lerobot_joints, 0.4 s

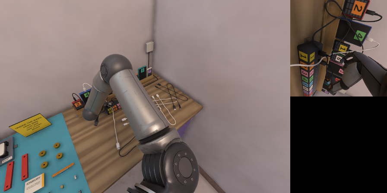R joints 122 30 10 100 51 71 -98, 504 -408 953, -23 -81 -55, 95 -31 7, 33, tips 13 8 92, 12 71 92, 5 37 63, -8 34 55. Torso joints 819. Base. Head -63 46. Camera 88 -73 1492, 31 -62 -72, -89 -45 0
{"j1.pos": 121.9, "j2.pos": 30.4, "j3.pos": 9.8, "j4.pos": 100.3, "j5.pos": 51.2, "j6.pos": 71.3, "j7.pos": -97.9, "grip.pos": 41, "thumb_x.pos": 12.5, "thumb_y.pos": 8.2, "thumb_z.pos": 91.9, "index_x.pos": 12.4, "index_y.pos": 70.7, "index_z.pos": 92.3, "middle_x.pos": 4.9, "middle_y.pos": 36.6, "middle_z.pos": 62.9, "ring_x.pos": -8.3, "ring_y.pos": 33.7, "ring_z.pos": 55.3, "t1.pos": 818.7, "forward.pos": 0.0, "left.pos": 0.0, "turn_left.pos": 0.0, "pan.pos": -63.1, "tilt.pos": 46.3}

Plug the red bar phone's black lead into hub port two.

{"j1.pos": 131.1, "j2.pos": 38.1, "j3.pos": -7.6, "j4.pos": 118.1, "j5.pos": 6.1, "j6.pos": 65.7, "j7.pos": -86.9, "grip.pos": 41, "thumb_x.pos": 12.5, "thumb_y.pos": 8.0, "thumb_z.pos": 91.9, "index_x.pos": 11.9, "index_y.pos": 71.5, "index_z.pos": 92.1, "middle_x.pos": 4.9, "middle_y.pos": 36.6, "middle_z.pos": 63.5, "ring_x.pos": -8.4, "ring_y.pos": 33.3, "ring_z.pos": 54.9, "t1.pos": 817.6, "forward.pos": 0.0, "left.pos": 0.0, "turn_left.pos": 0.0, "pan.pos": -63.1, "tilt.pos": 46.3}
